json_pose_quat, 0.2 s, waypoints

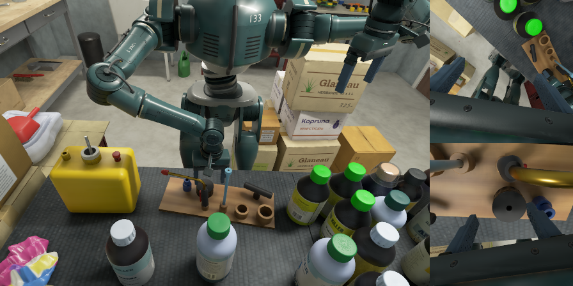R 362 -53 79, 0 -1 -100, 11 -99 1, 76. L 327 307 439, 1 0 -100, 52 -85 0, 110. Base. Camera 908 -79 731, -75 5 -66, 1 100 6
{"right": {"position": [0.362, -0.053, 0.079], "rotation": [0.003, 0.998, 0.057, 0.000], "gripper": 0.076}, "left": {"position": [0.327, 0.307, 0.439], "rotation": [0.000, -0.963, -0.271, -0.003], "gripper": 0.110}, "base": [0.000, 0.000, 0.000]}

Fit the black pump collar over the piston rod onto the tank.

{"right": {"position": [0.361, -0.060, 0.075], "rotation": [0.001, 0.998, 0.061, -0.004]}}
